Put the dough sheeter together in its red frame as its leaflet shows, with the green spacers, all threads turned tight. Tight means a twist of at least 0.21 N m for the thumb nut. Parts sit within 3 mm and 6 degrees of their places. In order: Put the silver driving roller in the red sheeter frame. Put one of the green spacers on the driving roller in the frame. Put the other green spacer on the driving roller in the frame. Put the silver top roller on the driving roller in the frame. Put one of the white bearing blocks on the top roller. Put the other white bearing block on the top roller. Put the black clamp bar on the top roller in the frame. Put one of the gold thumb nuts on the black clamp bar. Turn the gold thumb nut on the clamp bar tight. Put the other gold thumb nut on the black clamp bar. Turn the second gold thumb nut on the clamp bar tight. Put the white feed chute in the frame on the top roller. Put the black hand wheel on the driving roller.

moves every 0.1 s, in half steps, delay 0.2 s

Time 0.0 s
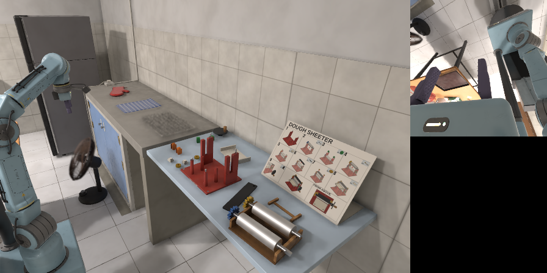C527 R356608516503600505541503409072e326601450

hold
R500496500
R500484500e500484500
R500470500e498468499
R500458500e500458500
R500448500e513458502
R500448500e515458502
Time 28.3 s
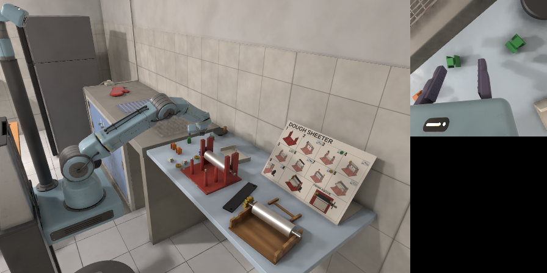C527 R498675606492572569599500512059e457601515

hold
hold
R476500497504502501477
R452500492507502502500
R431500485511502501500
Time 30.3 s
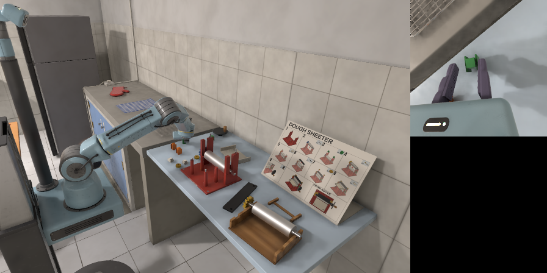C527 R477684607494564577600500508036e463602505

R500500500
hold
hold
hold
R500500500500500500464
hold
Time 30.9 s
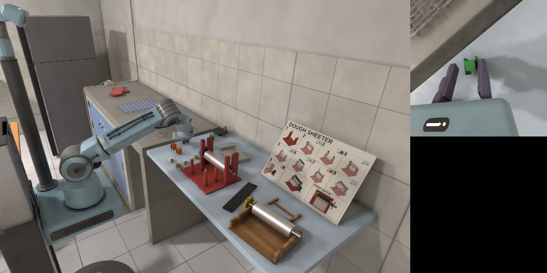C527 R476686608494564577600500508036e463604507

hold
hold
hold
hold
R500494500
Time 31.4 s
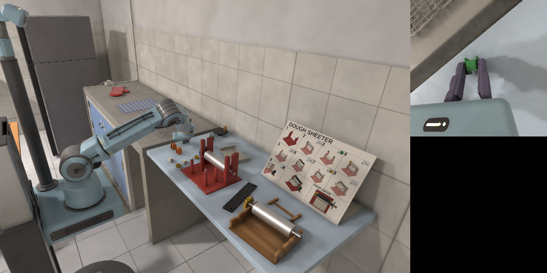C527 R476686608494564577600500508021e463604507

R500488500
R500480500
R500474500
R502470499
R500476500
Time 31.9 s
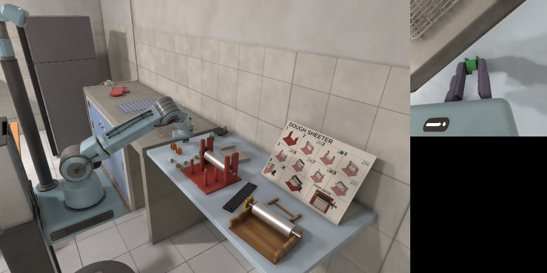C527 R476682608494564577600500508021e462602507

R500486500
R500494500
hold
R500500500
hold
R507492488500506500500
R520476463500518500500
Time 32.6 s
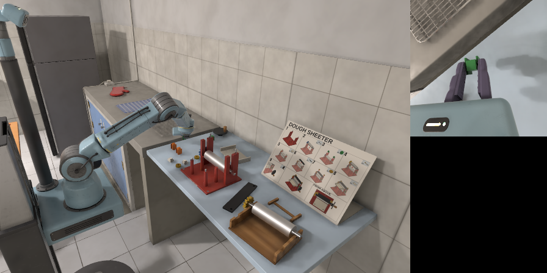C527 R476678608494564577600500508021e460597507

R534458433500532500500
R545444412500542500500
R550440403500546500500
R551438399500548500500e490446409
R551438399500548500500e474440420
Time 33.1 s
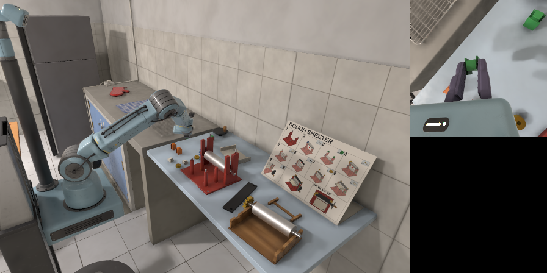C527 R483670595510564576599500486021e461589493

R553438397500548500500e463436432
R552438395500548500500e452434443
R551438397499548498500e444434454
R551438397498550499500e438434466
R547440400498548501500e435440478
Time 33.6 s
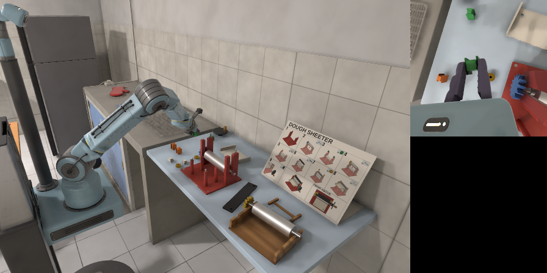C527 R497653567542564564584501445021e454573472

R540464417500538500500e454460485
R526504448500524500500e492494488
R515524475500514500500
R506516492
hold
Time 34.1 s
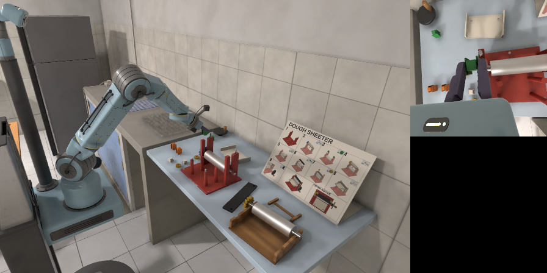C527 R507643544562565544558500418021e442562465

hold
hold
R499500496
R500502494
R501510496
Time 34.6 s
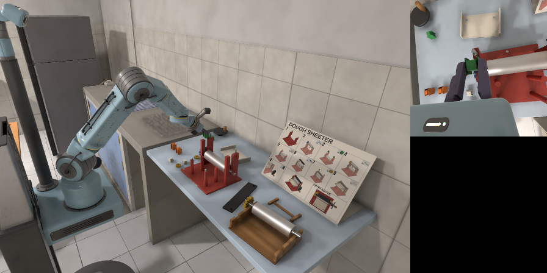C527 R508645542563564543556500417021e444563464

R500520500
R500528500
R498532501498500501500
R499544502
R499554502
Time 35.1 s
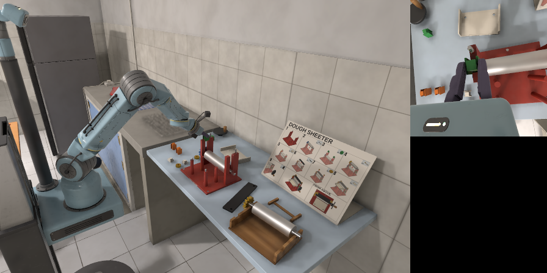C527 R508649542563565542556500417021e446565463

R499558502
R499550502
R499540502
R499528502
R496514501
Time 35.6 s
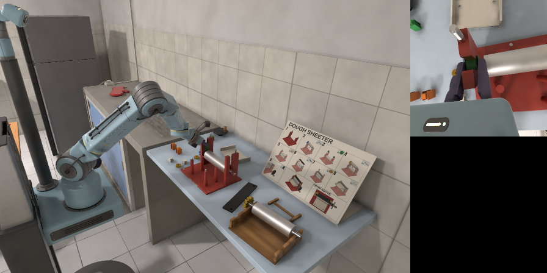C527 R508663542564565542555499417021e455575464

hold
R499504502
hold
R499504502501500502522
hold
hold
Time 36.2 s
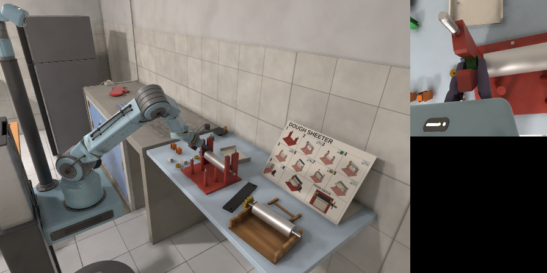C527 R508665542564565542555500417021e458577463

hold
R494498502
R482482489
R463462474
R449446463e448446467
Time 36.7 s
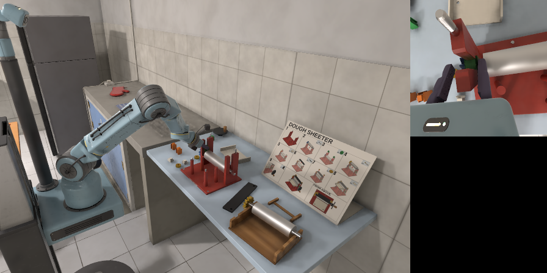C527 R508665541563565542555500416043e458578463

R448438467e437438471
R466422498498498501500e427432499
R487408533
R505414559498498501500
R515422573499498502500e453466560
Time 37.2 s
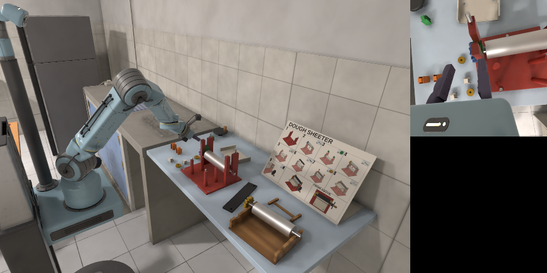C527 R496648537563565542556500417043e443563458

R523436589501496502500e486494558
R526456609501496502500e521520563
R530480622499496502500e545540572
R531492631498496501500e554554582
R531510624498496501500e554564584
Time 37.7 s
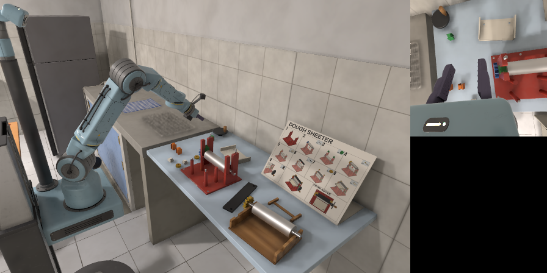C527 R502631561560566544559500419043e436558474

R529530617498496501500e549574588
R525558605500496500500
R521586584500496500500
R518604566500496500500
R515612556498496501500
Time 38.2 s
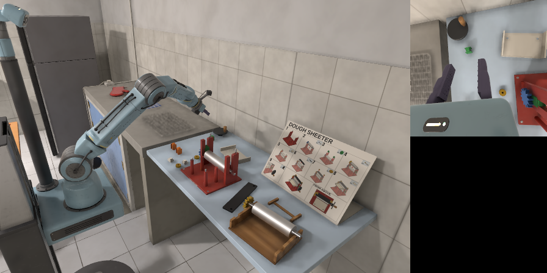C527 R510640592558568545562500421043e449575497

R513616550498496501500e529588554
R511616545501496502500e527590548
R511604536501496502500e519580542
R507584529e512568534
R505552515
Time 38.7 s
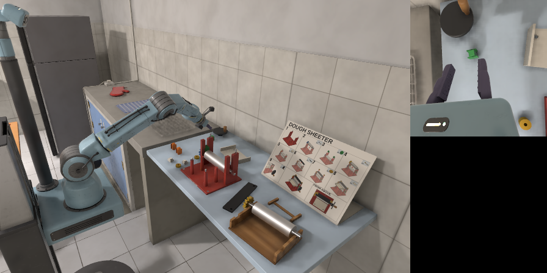C527 R514669606555569547564500424043e457598513

R502524506
hold
hold
hold
R505512503
R509522503
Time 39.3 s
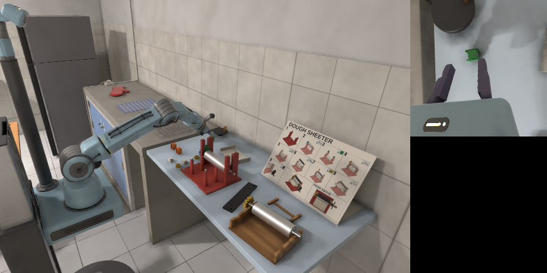C527 R515679609555569547565500424043e458608518

R514530506
R515530508501500502500
R512530511
R507526510
R507522510
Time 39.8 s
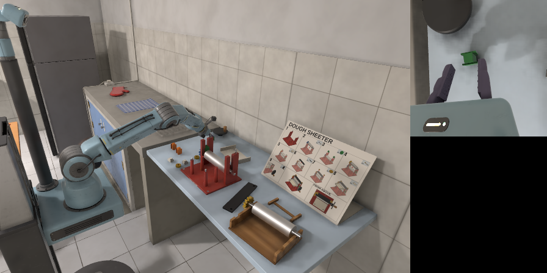C527 R517684611554570547565501424043e459613520

R509518508
R506512505
R501504502
hold
hold
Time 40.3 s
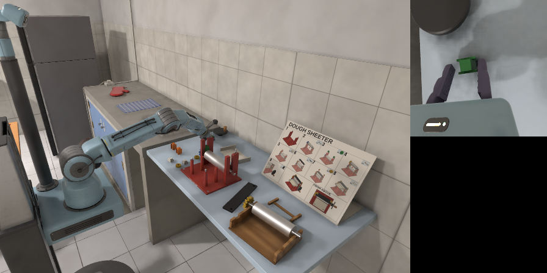C527 R519690613554570547565501424043e459620523

R500500500500500500460
R500500500500500500460
R500500500500502500460
R500500500500502500464
hold
hold
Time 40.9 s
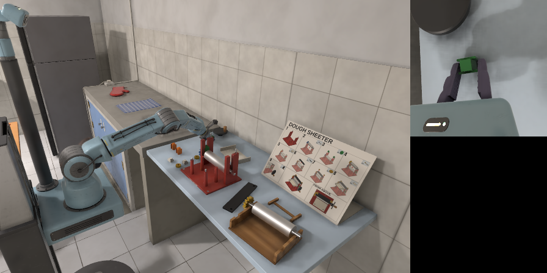C527 R519690613554570547564501424027e459620523

R500498500
R500492500
R500482500
R500474500
R500472500
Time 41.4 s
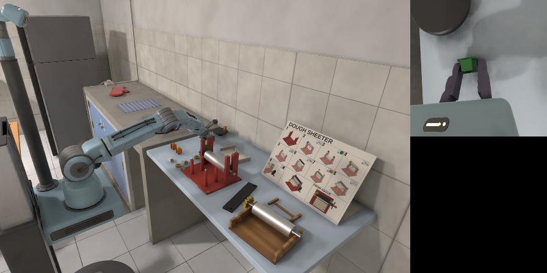C527 R519689613554570546564501423026e459619523

R500476500
R500480500
hold
hold
hold
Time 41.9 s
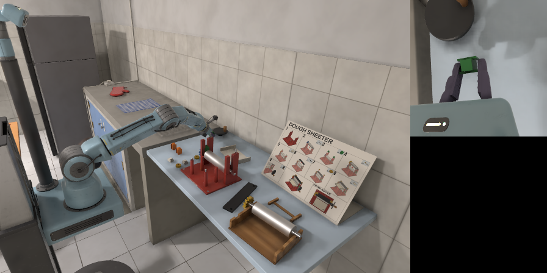C527 R519683613554570547564501423026e458615522

R500500500
R496500499500496500500
R474498489500486500500e512480471
R448498478500472500500
R423496467500458500500
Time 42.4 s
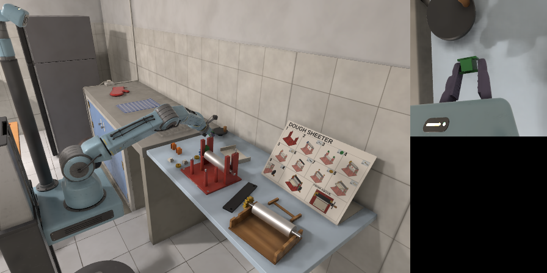C527 R518682613553570548566501425026e458615522

R402498458500450500500
R393498455500446500500e520456427
R393502455500446500500
R407508461501452502500
R426516468501460502500
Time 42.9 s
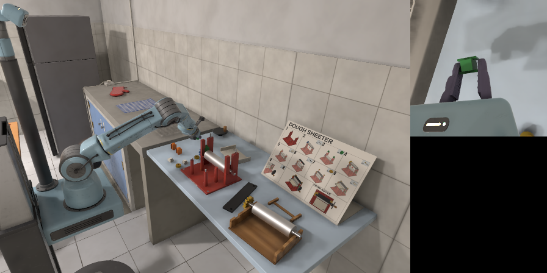C527 R495681604531569566591500458026e463602506

R454530480500476500500
R483538493500490500500
R496534501
R498522501
R500510500
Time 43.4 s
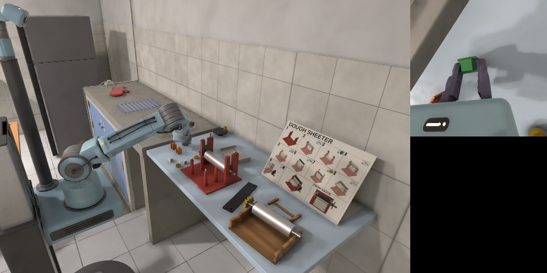C527 R482687598514569571598500481026e468604496

hold
R500504500
hold
hold
R500504500498500501515
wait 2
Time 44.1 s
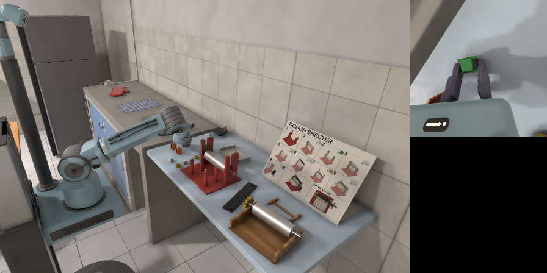C527 R481689598514568572598500481026e469607496

hold
R502498499
R502474491
R502448485501502498500
R499434482501516498500
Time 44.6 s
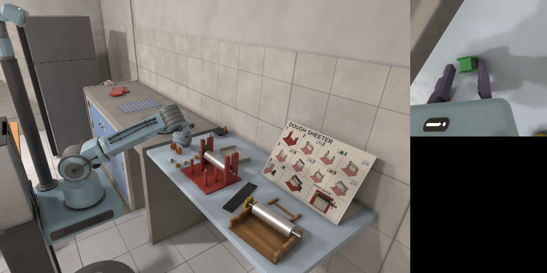C527 R481689598513569571598501481042e468606497

R493440485500532500500
R491462492502550499500e490480501
R490486501503562497500e475480541
R490496507503568497500e464480567
R487498506503570497500e459486579
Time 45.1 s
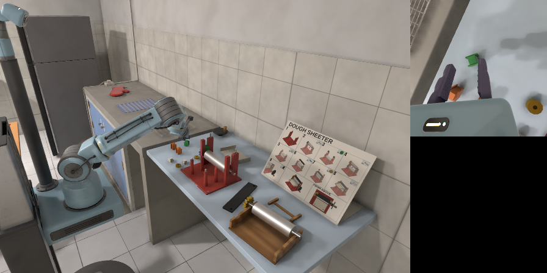C527 R480676594529569566591500459042e466597493

R489500503503570497500e456492582
R487500504503570495500e449496586
R484500503501570496500e447502587
R484500501501570496500e446510585
R484500501501570496500e447518581
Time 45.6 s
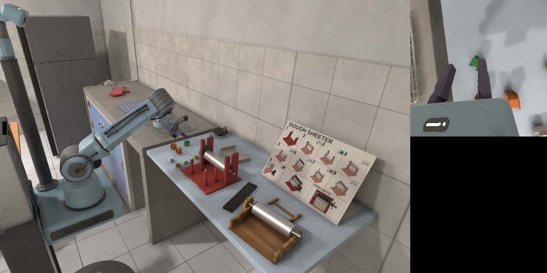C527 R477676595565566537550501413042e455594512

R482500501501568498500
R484502501499558498500
R487502500499542498500
R492500500499522498500
hold
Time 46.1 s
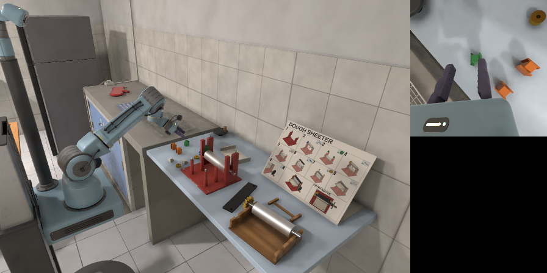C527 R473676595576565493490500400042e442598532

hold
hold
hold
hold
R504512501501502502494
R508524500
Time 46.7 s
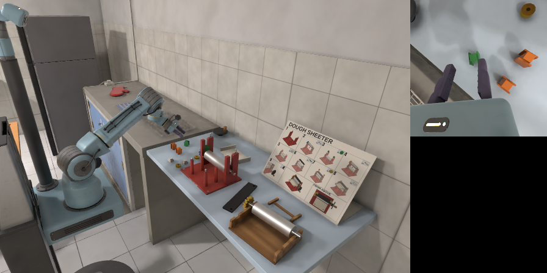C527 R472676595575564485481500402042e439599535

R513532500
R515530500498500501500e513528502
R515530500
R515526500
R513522500
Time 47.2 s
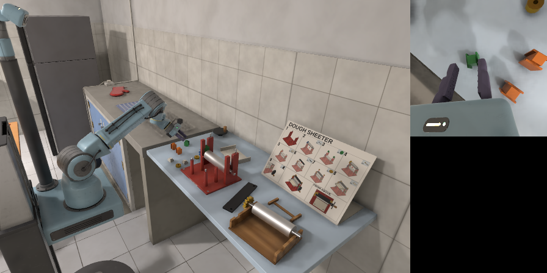C527 R475683595574565484480499402036e441604536

R512520498
R508512500
hold
hold
hold
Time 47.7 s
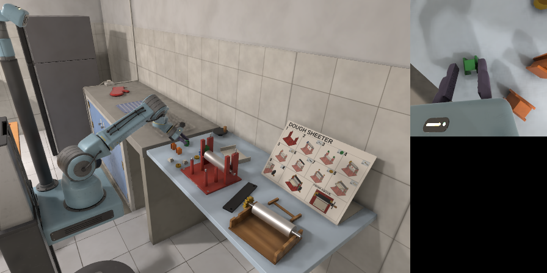C527 R478687595574565484480499402036e443608537

R500500500500500500464
hold
hold
hold
hold
hold
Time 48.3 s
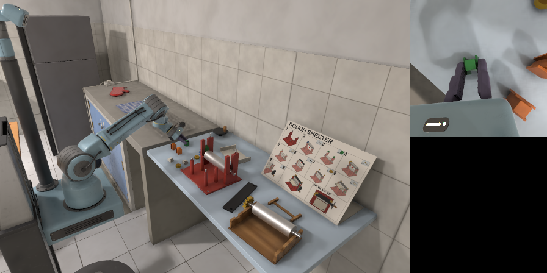C527 R478687595574565484480499402021e443609537

R500498500
R500492500
R500484500
R500476500
R500470500
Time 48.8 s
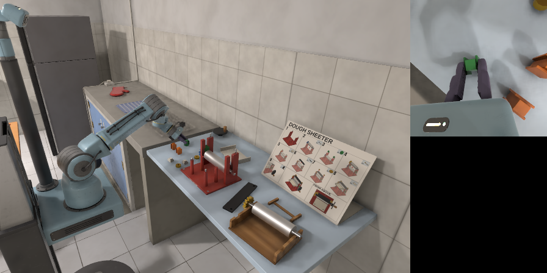C527 R478686595574565484480499402021e443608537

R499472498
R499480498
R500490500
hold
hold
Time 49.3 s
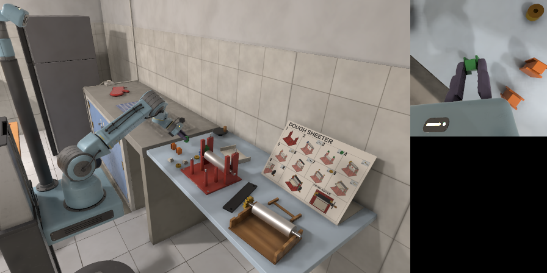C527 R478680595574565484480499402021e442603535

R507472489500496500500e510478478
R516442476500490500500e516452456
R526414461501486502500e518428434
R530404453500482500500e514418421
R535398448500480500500e509416412
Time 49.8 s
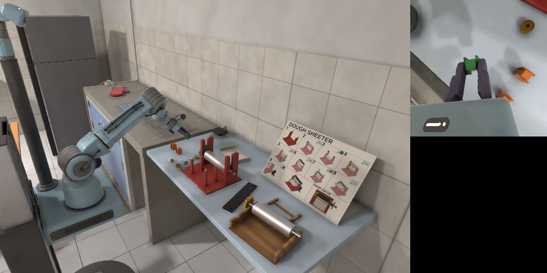C527 R480672592575565488485499401021e443598531

R536400445500480500500e505422407
R539402440500480500500e502428401
R541408435500480500500e498434396
R547420427498480501500e497442392
R553434419498478501500e498452388
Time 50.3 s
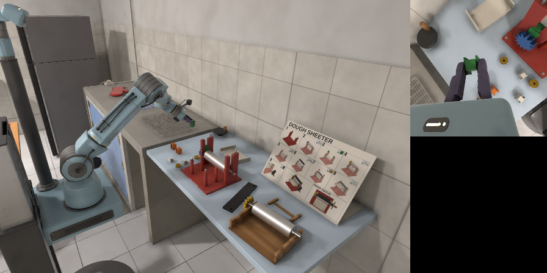C527 R489645577576565503504500400021e446577506

R559460409500480500500e502466387
R561484403500480500500e507480389
R564498399500480500500e507490391
R564500399500482500500e504498394
R562500400501482502500e503504397
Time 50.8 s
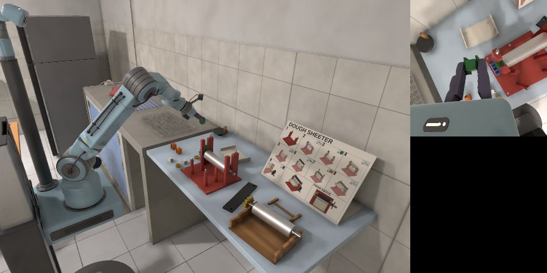C527 R506632550574564519525499403021e446565471

R565502397501480502500e503510397
R565506397500480500500e502516401
R562512400500480500500e502522410
R561516403500482500500e504528417
R558522408500482500500e506534423
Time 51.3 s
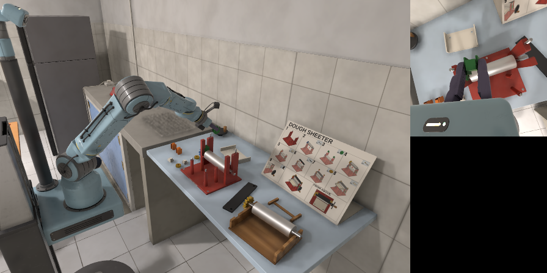C527 R521633525570564531541499409021e446567449

R555530413500482500500e509538433
R549534421500484500500e511542440
R534544446500490500500
R514546477500496500500
R503530495500498500500
